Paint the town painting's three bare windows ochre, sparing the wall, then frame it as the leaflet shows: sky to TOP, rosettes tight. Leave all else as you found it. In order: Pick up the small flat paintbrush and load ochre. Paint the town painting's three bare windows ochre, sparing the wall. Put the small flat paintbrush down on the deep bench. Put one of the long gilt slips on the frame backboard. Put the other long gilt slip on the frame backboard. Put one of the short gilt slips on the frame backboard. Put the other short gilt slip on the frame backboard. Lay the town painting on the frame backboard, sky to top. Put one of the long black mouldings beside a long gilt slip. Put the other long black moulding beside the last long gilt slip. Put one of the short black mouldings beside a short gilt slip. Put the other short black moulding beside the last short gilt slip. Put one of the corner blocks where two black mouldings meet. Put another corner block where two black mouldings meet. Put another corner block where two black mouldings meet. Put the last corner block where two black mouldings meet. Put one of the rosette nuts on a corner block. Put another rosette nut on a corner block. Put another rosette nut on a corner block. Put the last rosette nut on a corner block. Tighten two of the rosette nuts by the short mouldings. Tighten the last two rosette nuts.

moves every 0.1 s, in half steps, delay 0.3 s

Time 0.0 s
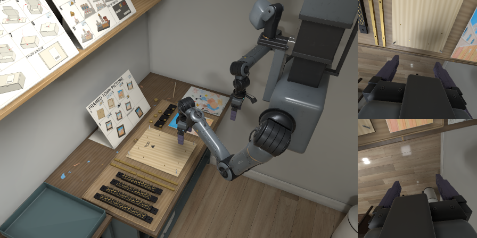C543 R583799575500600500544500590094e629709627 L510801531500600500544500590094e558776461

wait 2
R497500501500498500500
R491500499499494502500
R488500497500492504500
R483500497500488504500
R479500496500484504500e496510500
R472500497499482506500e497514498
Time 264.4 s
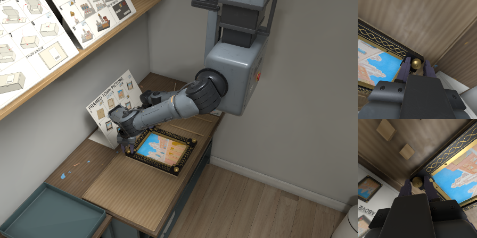C543 R458837591500600500552500415036e540755570 L431837538500600500400500508036e453727480

R500500500500396500500 L502502499500396500500
R500500500500392500500 L500502500500392500500
R500500500498394501500 L500500500500392500500
R500500500498394501500e508500531 L502500499500394500500
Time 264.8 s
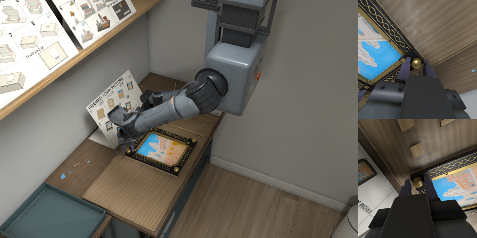C543 R458837591500600501584500446036e541756572 L432837538500600500407500464036e455729479

R500500500498394501500 L502500499500394500500
R501500502500394500500 L500500500500392500500
R500500500500394500500 L498500501500392500500
R500500500498394501500 L500502500500392500500
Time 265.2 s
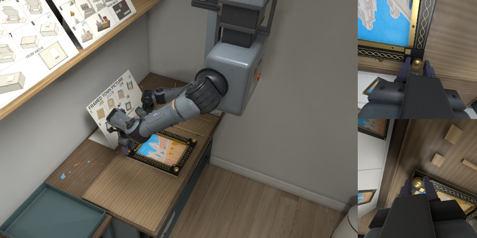C543 R458837591500600501597500526036e544756579 L432837538501600500464500407036e459734477

R500500500498394499500 L501502502500394500500
R500500500499394498500 L501500502500394500500e531528494
R498500501500392500500 L500500500500392500500
R500500500498394501500e472476545 L501500498498392501500
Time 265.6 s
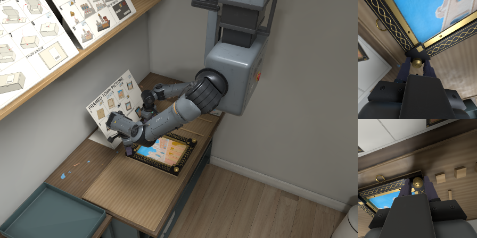C543 R458837591500600500537500593036e542754587 L432837538501600500554500416036e465740475

R500500500498394501500 L500500500498394501500
R501498502500394500500 L499500502501394502500
R500500500499394498500 L500500500500394500500
R500500500499394498500 L502502499500394500500
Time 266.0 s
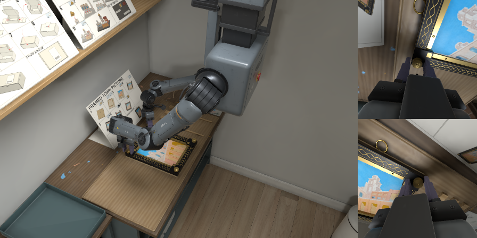C543 R458837591499600500466500594036e537751594 L432837538501600500596500473036e470745474

R499498502500394500500 L500500500501394502500
R502500499500394500500 L500500500500394500500
R502502499500394500500 L500502500500394500500
R498500501500394500500 L500500500499394502500
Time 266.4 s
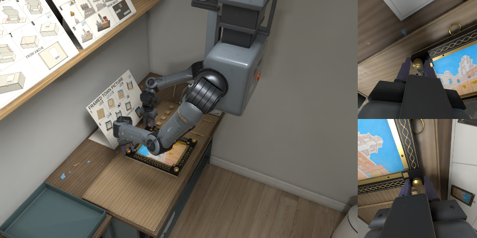C543 R458837591500600500407500538036e531745601 L431837538500600500585500553036e479751475

R498498501500394500500 L501500502499394502500
R500498500499392498500 L500500500500394500500
R500500500499392498500 L500500500500394500500
R498500499498394501500 L500500500501394502500
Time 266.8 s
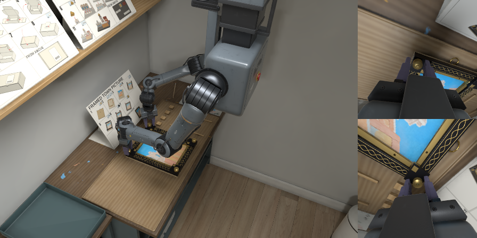C543 R458837591500600500409500458036e526739606 L432837538500600500518500598036e489755476

R500500500500394500500 L500500500499394502500
R501500502500394500500 L500500500498394501500
R498498501500392500500 L501500502500394500500
R500498500500392500500 L500500500501394502500
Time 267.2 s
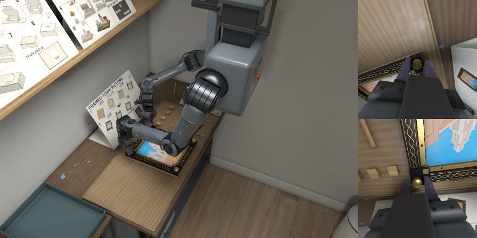C543 R458837591500600500470500405036e522734608 L432837538500600500440500580036e496757479

R501500498500394500500 L500500500499394502500
R500500500500402500500 L500500500498402501500e505492526
R498500501498440501500 L498500501498440501500
R500500500499480498500 L498500499498480501500
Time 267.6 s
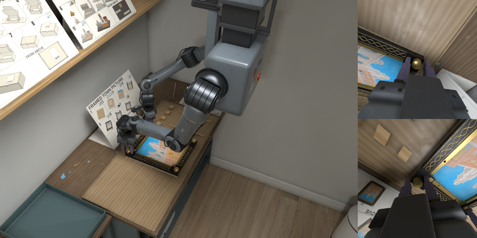C543 R458837591500600501550501414036e518728610 L432837538500600500400500509036e500756485

hold
R499500498500500500464 L500500500500502500464
R500500500
hold
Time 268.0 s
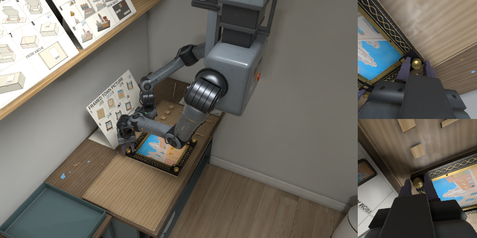C543 R458837591500600501579500438036e515725611 L432837538500600499404500472036e500755489

hold
hold
hold
R500500500500508500500 L498500499501506502500
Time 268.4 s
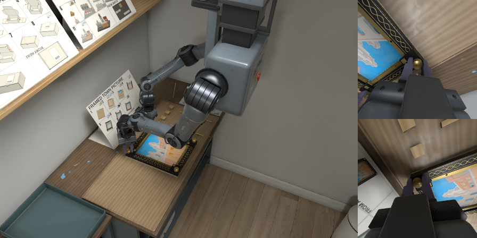C543 R458837591500600500579500438025e515725611 L432837538500600500404500473025e500755489

R500500500500546500500 L498500499501546502500
R500500500500586500500 L498500499500588500500
R500500500500604500500 L498500499500604500500
R500500500500608500500e523528494 L498500499500608500500
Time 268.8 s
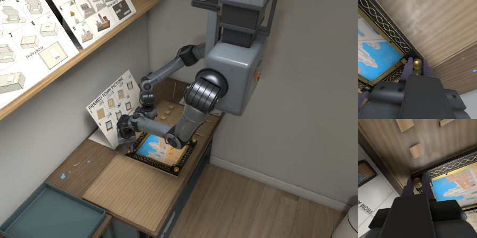C543 R458837591500600500574500433025e515725611 L432837538500600500402500479025e500755489

R500500500500608500500 L498500499500610500500
R500500500500608500500 L498500499501610502500
R498500501500608500500 L498500499501608502500
R498500501500608500500 L498500499501608502500e471496477
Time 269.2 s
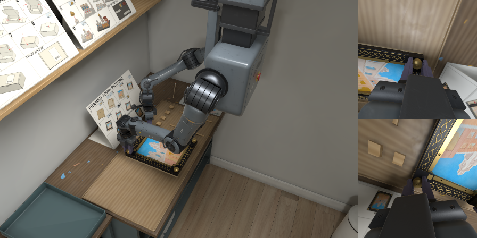C543 R458837591501600500504500400025e519730610 L432837538500600500416500555025e499757483

R498500501500606500500 L498500499500610500500
R498500501500606500500 L498500499500610500500
R500500500500608500500 L498500499501610502500
R500500500502608499500 L498500499501608502500
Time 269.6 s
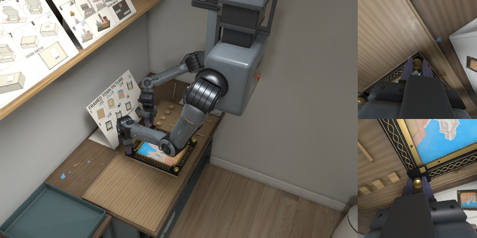C543 R458837591501600500429500430025e523735608 L432837538500600500484500599025e494756478

R500500500502606499500 L498500499500608500500
R500500500500606500500e525528477 L498500499500610500500
R500500500500606500500 L498498499500610500500
R498500499500606500500 L498498499500608500500
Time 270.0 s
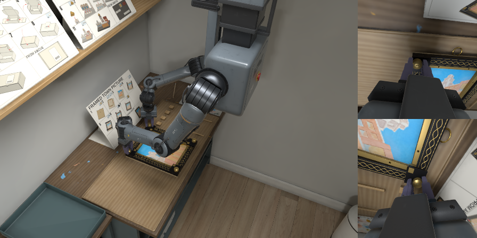C543 R458837591500600500401500516025e529742604 L432837538500600501570500572025e484753475

R498500499500608500500 L498498499500608500500
R498500499500608500500 L498498499499610502500
R499500498501606502500 L498498499499610502500
R499500498501606502500 L498498499500608500500
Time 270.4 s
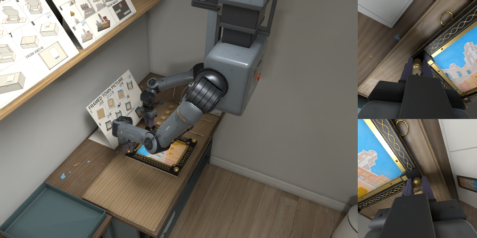C543 R458837591500600500445500583025e534748598 L432837538501600501600499497025e474748474

R499500498500606500500 L498498499500608500500
R499500498500606500500 L498498499500608500500
R499500498500608500500 L498498499501610502500
R499500498498606501500 L498498499501610502500
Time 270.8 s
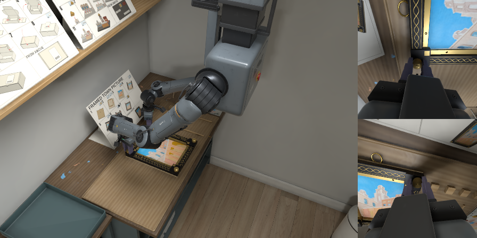C543 R458837591500600500524500597025e540753590 L432837538501600500565500424025e466742475

R499500498500606500500 L498498499501610502500
R498500499500608500500 L498498499500608500500
R498500499500608500500 L498498499500608500500
R498500499500606500500 L498498499501610502500
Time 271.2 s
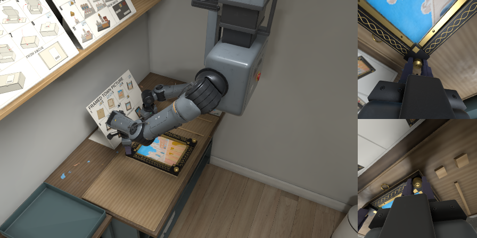C543 R458837591500600500588500548025e544756582 L432837538501600500488500401025e461736476

R498500499500606500500 L498498499501610502500
R498500499500608500500 L498498499500610500500
R498500499500608500500 L498498499500608500500
R498500499500598500500e486494479 L498498499500600500500
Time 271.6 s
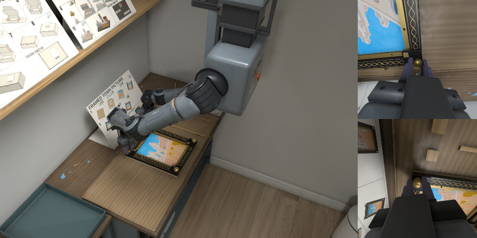C543 R458837591500600500597500477025e543756577 L432837538500600500425500434025e457732478

R498500499500560500500 L498498499498562501500
L498498499498522501500
hold
hold
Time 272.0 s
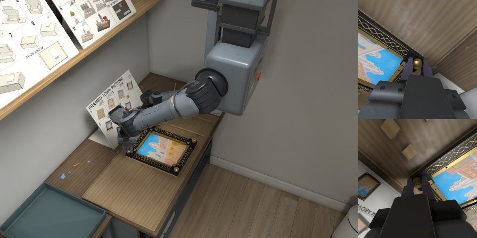C543 R458837591500600500555500416025e541755571 L432837538500600500400500504025e454727480

hold
R498500499500500500500
R498500499500500500511 L498498499500500500511
hold
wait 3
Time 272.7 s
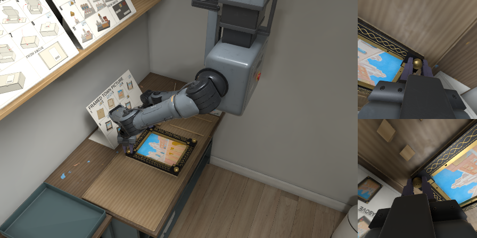C543 R458837591500600500552500415025e540755570 L432837538500600500400500508025e453727480

hold
R502500501500476500500 L502502501500476500500
R500500500500432500500 L501502502500432500500
R500500500500402500500 L500500500500402500500
